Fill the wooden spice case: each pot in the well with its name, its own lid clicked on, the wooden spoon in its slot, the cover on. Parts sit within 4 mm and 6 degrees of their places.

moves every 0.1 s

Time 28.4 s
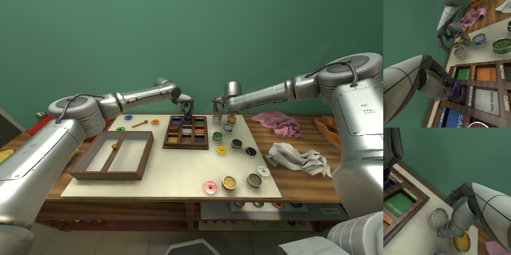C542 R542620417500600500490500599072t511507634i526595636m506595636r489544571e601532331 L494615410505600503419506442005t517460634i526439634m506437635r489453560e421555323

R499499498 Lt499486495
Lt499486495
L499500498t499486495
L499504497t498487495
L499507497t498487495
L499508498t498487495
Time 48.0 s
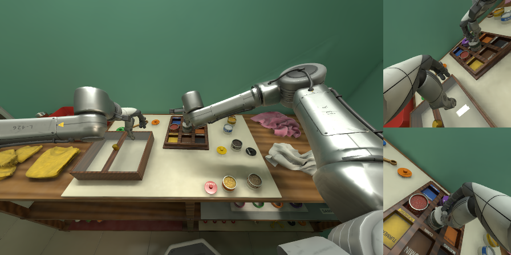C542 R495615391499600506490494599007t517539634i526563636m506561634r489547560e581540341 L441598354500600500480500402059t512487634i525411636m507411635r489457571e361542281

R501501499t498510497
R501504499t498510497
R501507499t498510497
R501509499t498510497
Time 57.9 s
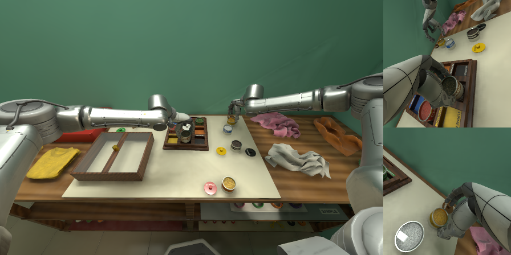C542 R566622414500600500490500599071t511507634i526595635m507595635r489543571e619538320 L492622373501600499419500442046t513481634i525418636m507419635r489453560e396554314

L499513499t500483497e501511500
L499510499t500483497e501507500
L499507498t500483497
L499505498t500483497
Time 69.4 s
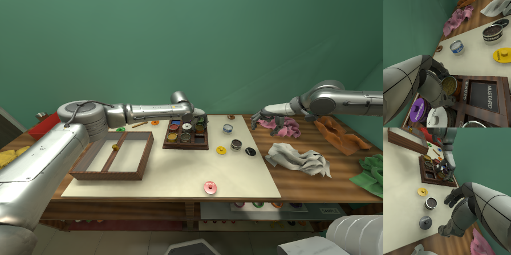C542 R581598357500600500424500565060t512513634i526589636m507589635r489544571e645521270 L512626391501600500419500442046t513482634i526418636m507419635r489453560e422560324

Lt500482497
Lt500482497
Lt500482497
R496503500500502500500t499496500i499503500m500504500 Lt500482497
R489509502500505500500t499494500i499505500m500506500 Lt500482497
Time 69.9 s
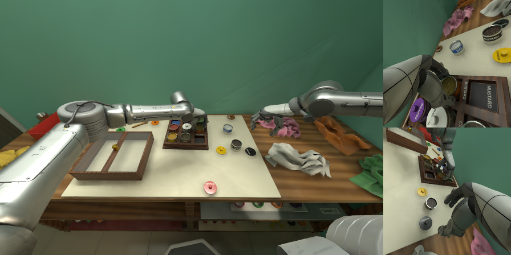C542 R581600357500600500426500567064t512511634i526591636m507591635r489544571e645521271 L512626391501600500419500442046t513482634i526418636m507419635r489453560e422560324

R481516505500509500500i500505500 Lt500482497
R475521506501513499500 Lt500482497
R471524507501516500500 Lt500482497
R470525506501517500500 Lt500482497
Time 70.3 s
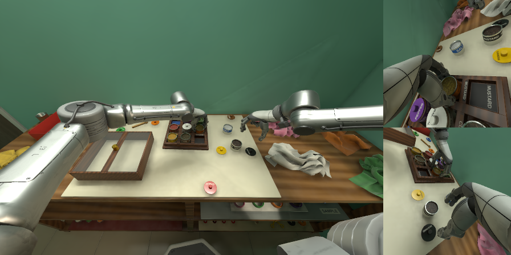C542 R572607360501600499437501578071t511507634i526595636m507595635r489544571e643523280 L512626391501600500419500442046t513482634i526418636m507419635r489453560e422560324

R472525506501516501500 Lt500482497
R475523506501514501500 Lt500482497
R480520504501510501500 Lt500482497
R487516502501506500500 Lt500482497
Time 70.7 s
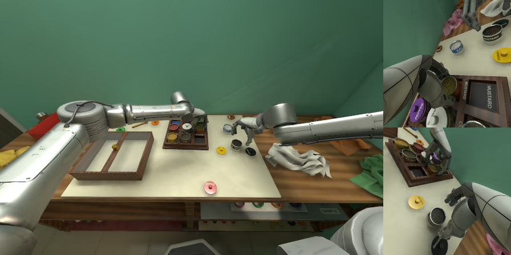C542 R561618363500600500455500589071t511507634i526595636m507595635r489544571e639530292 L512626391501600500419500442046t513482634i526418636m507419635r489453560e422560323

R493510501501503500500 Lt500482497
R497504500 Lt500482497
R499500499 Lt500482497
Lt500482497i499509498
Lt500482497
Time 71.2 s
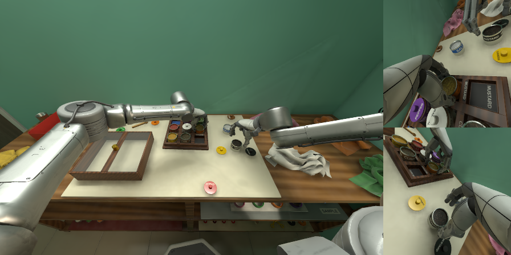C542 R560621363500600500456500590071t511507634i526595636m507595635r489544571e638532295 L512626391501600500419500442046t513482634i526418636m507419635r489453560e422560324

R499504499t501504500i500497500m500497500 Lt500491499i500504499m500504499
R500514499t501507500i500494500m500493500 L499499499t500499500i500500501m500501500
R500519499t502510500i500491500m500490500 Lt500501500m500499500
R499517499t502511500i500490500m500489500 Li500499500
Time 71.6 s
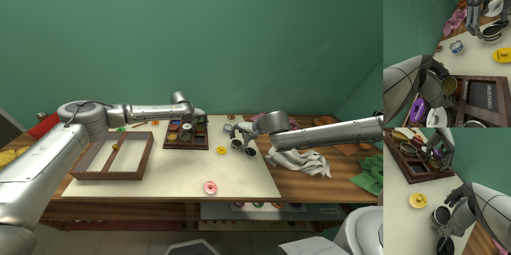C542 R561626363500600500456500590059t513514634i526589636m507588635r489544571e638535296 L512626391501600500419500442049t513483634i526417636m507418635r489453560e422560324

R499511499t500501500i500499500m500499500 L499492499t500501500m500499500
R499505499t500506499i499497499m500498499r500500499 L499480498i500499500m500499500
Rt501512498i499495499m500495499r500500497 L501474487500502500500t499504500i499495500m500495500e495483500
Rt501517497i499491499m500491498r500500497 L502477467501504500500t499504500m500494500r500502505e485484498
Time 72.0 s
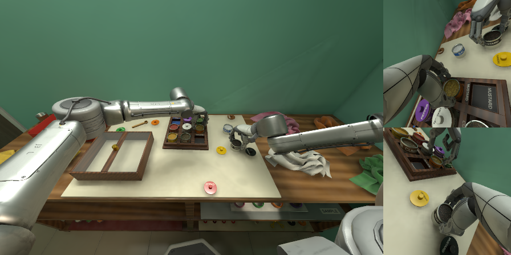C542 R560629363500600500456500590049t513519634i525584635m507584635r489544570e638537297 L512620389501600500418501442053t513485634i526415636m507416635r489453560e420556323

R499499499t501515498r500500497 L503487452501505499500t500503500e476492494
Rt501516497i499490499m500491498r500500497 L504497444500506499500r500501506
Rt501516497r500500497 L505504442500507499500r500501506
Rt501517497r500500497 L505506442500508499500r500501505
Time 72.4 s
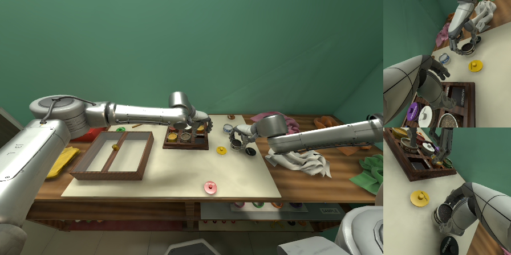C542 R560629363500600500456500590047t514520634i525583635m507582635r489544566e638537297 L514617369502600502414502449060t512487634i525411636m507411635r489455568e410555321

R499495499t501517497r500501497 L505506442500508499500
R498486499t501517497r500501497e497490501 L505505441499508499500r500501502
R489477500500497500500t501517497r500501497 L505505441499508499500
R475473503500494500500t501517497 L504506441500508499500e492514495
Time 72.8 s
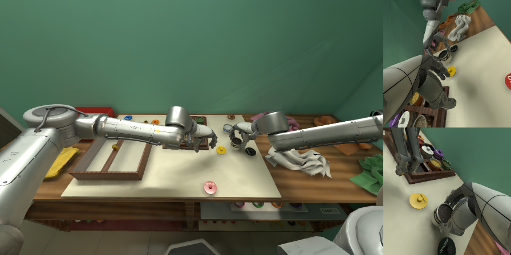C542 R559624363500600500455500589047t514519634i525583635m507582635r489545562e637533297 L516619345503600502409504459060t512488634i525411636m507411635r490457571e404560318

R462475506500492499500t501517497r500501498 L504506441500507499500e496516496
R453479508500490499500t500517497 L504506443500507499500e500517497
R450484508500489500500t500517497r499501499 L505507446499507499500
R449486509500489500500t500517497 L505507451500506499500
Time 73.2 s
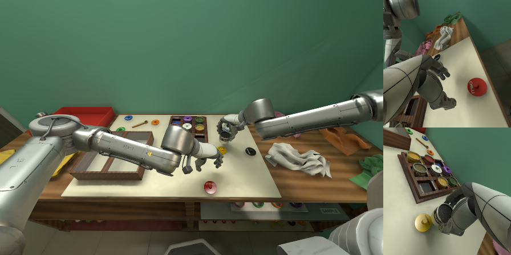C542 R541616367500600500443500582047t513519634i525583635m507582635r489546560e629530308 L519622322505600502405506469060t512488634i525411636m507411635r490457571e404568317

R450488508500490500500t500517497i500492499 L503508460500504499500
R451489507501490500500t500517497 L502509472
R455490506501491501500t500517497e466494527 L501507483499502500500
R462493506500493501500t500517497
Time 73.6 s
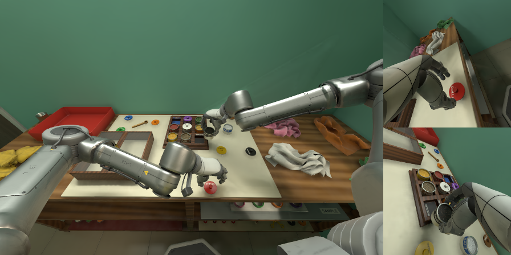C542 R522612370500600500432500573047t513519634i526583635m507582635r488546560e615527321 L520626309506600502404506473060t512488634i525411636m507411635r490457571e405576315

R471496504500495500500t500517497
R480500502t500517497
R488501501501499500500t500517497
Rt500517497
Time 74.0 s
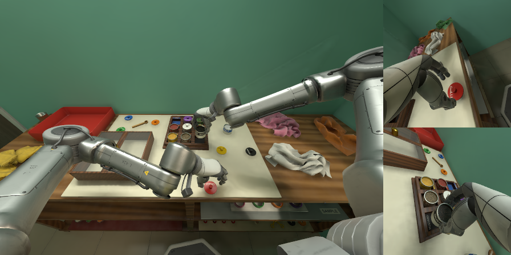C542 R512612372501600500429501570047t514519634i526583635m507582635r488546560e608527326 L520626309506600501404506473060t512488634i525411636m507411635r490457571e406576315

R498499499t500517497
R499499498500500501500t500517497
Rt500517497
R500499499t500517497
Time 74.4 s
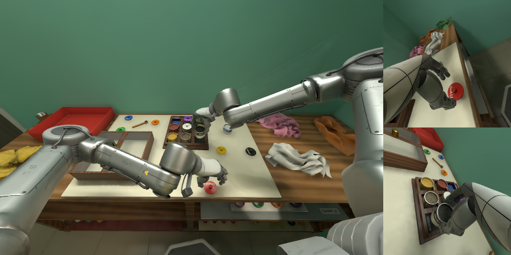C542 R512612372500600500429500570047t514519634i526583635m507582635r488546560e608528326 L520626309506600501404506473060t512488634i525411636m507411635r490457571e405576315

R500502499t500517497 Lt501496500i500503500m500504500
R500507499t500517497 L499500499t501493500i500506500m500507500
R500514499500500501500t500517497 L499501499t502490500i500509500m500510500
R500519499t501517497 Lt502490500i500505500m500505500
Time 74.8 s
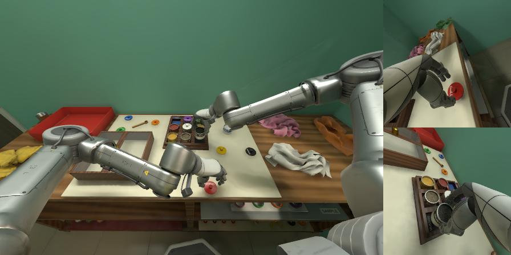C542 R512615372499600500429499570047t514519634i526583635m507582635r488546560e608530327 L520626309506600501404506473047t513481634i525417636m507418635r490457571e405576315

R500520499t501517497 Lt501497500i500506500m500505500
R500518499t501517497 Lt500497500i500505500m500504500
R499514498t501517497 Lt500499500i500503500m500502500
R499511498t501517497 Lt500492499i500504499m500504499r500499498
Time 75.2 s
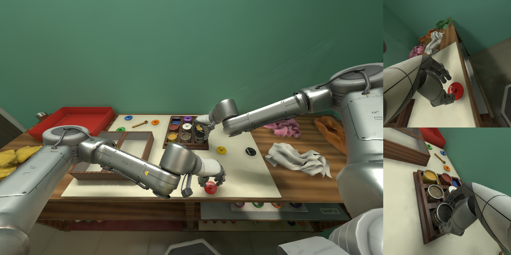C542 R512623372499600500429499570047t514519634i526583635m507582635r488546560e608537328 L520627309506600501404506473036t514476634i525424636m507423635r490457571e405576315

R499509499t501517497 Lt500499500i500501500m500501500r500499500
R499506499t501517497
R500503499t501517497 Lr500500501
Rt501517497 Lt500501500
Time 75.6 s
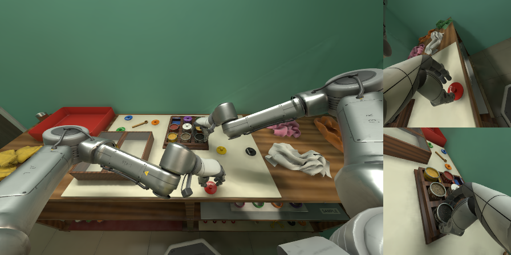C542 R512626372499600500429499570047t514519634i526583635m507582635r488546560e608540328 L520627309506600501404506473033t515474634i525425636m507425635r489456571e405576315

Rt501517497
R499500499t501517497i498491499
Rt501517497
Rt500509499i499496499m500496499 L500503499t500497500i500505499m500504500
R500499499t500501500i501500500m500500501 L499511499t501494500i500509499m500507500
Rt500499500i501501500m500501500 L499515499t501491500i500511500m500510500
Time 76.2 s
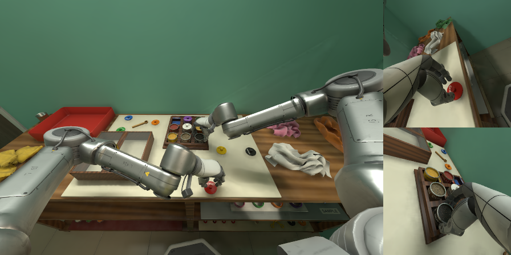C542 R512626372499600500429499570048t513519634i526584635m507583635r488546560e608540329 L520629309506600502404506473026t515472634i525429635m507428635r490456571e405578315

L499514499t502489500i500509500
R499493499t500499500i500501500m500501499 L500509499i500504500m500505500
R500482499t500499500i500501500m500501500e497482499 L500505498t500497500i500503500m500504500
R509472499500502500500t499496500i500504500m500504500e504474493 L499502498t500501500i500501500m500501500
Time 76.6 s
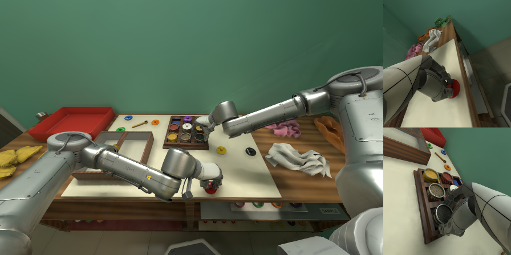C542 R512623372499600500429499570052t513517634i527585635m507584635r488546560e608537328 L520632309506600502404506473010t516463634i525437636m507436636r490456571e405581314

R525469500500505499500 Lt500494498i500504499m500503498r500500499
R539471500500507499500r500498505 Lt501489496i499507497m500505497r500500497
R547475500500508500500i499501500r501499506 Lt501485495i498508497m499507497
R549478501500508500500m500501500r501499506 L499497501t501486495r500500497
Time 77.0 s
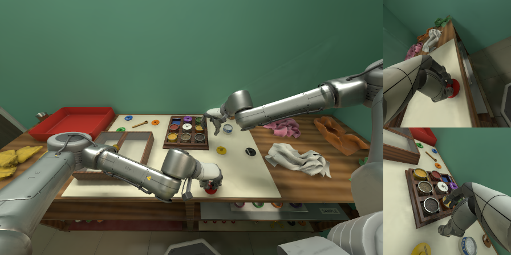C542 R527612373499600500435499576059t513514634i526589635m507588635r489545564e619528318 L520633309506600501404506473006t517461633i526438635m507438634r490456569e405581314

R549478501500508499500r500499506 L497489505501498500500t501487495i498508497r500500497
R549479501499508499500r500499505 L491483514501496500500t501487496r500500497
R549479501499509499500e521484467 L483482527500494500500t500487496i499509497r500500497
R546481501500508499500e518487469 L477483538500492499500t500487496r500500497e478473497
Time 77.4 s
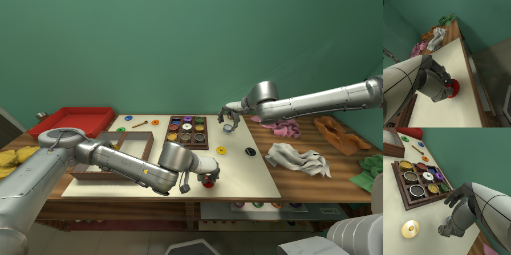C542 R548603374499600500445500583059t512513634i526589635m507588635r489544570e630522303 L516628315505600502405506468005t517460633i525438635m506439634r490456565e401576314

R540484500500506499500 L474485544500490500500t500487496r500499497
R533490500500505499500 L474485545500489500500t500486496i498509497m500506498r500499497
R524495500 L475485545501489500500t500486496
R514499500 L474485545501489500500t500486495r499499498
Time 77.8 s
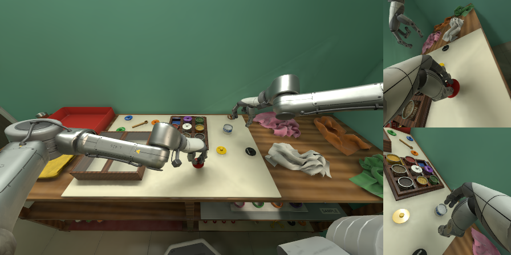C542 R562599374499600500451500587059t512513634i526589635m507589635r489544571e636520293 L506622334505600503411506455005t517460634i526438635m506439635r490455562e393566312

L474485545501488500500t500487495
R500499499 L474485545500488500500t500489496m501505498r500499499
L474485545500488500500t500490496m501504498e494483498
L474485544501488500500t500489496m500504498e496483499
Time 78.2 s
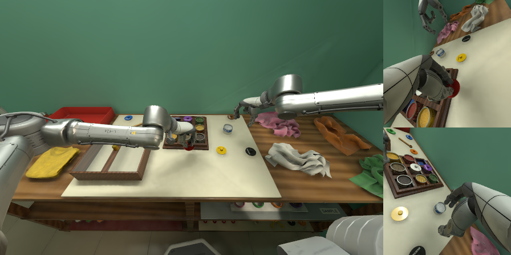C542 R564599374500600500451500587059t512513634i526589635m507589635r489544571e637520292 L495616354505600503420506440005t517461634i526439635m507439635r489454560e388559310

L475485544501488500500t500488496i498508497
L474485544501488500500t500486496i498509497m500505498
L474485545501488500500t500486495
L474489544501489501500t500486495
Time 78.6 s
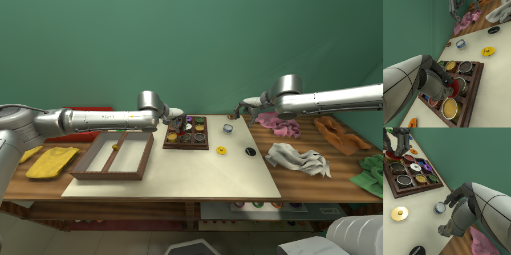C542 R564599374500600500451500587059t512513634i526589635m507589635r489544571e636520292 L485610373505600504432506427005t517461634i526439635m507439635r489454560e387553309

L475493543501490501500t500487495
L478501538501492500500t500488496i498509497m499504498e508497506
L482510530501493500500t499489496i498508497e507504504
L488515519501495500500t499488496e507512504
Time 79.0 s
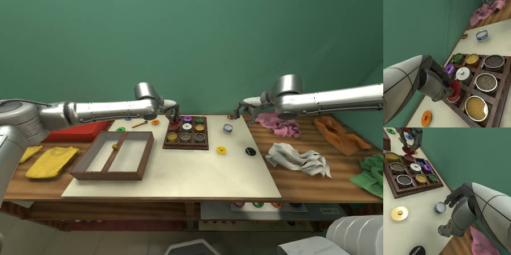C542 R564599374500600500451500587059t512513634i526589635m507589635r489544571e636519292 L477609388504600505440506420005t517461633i526439636m507439635r489454560e390552311

L493517509501496500500t499488496m500504498e506514504
L497513502t500486496i498509497m500505498e504510503
Lt500486495i498509496e502507501
Lt500486495
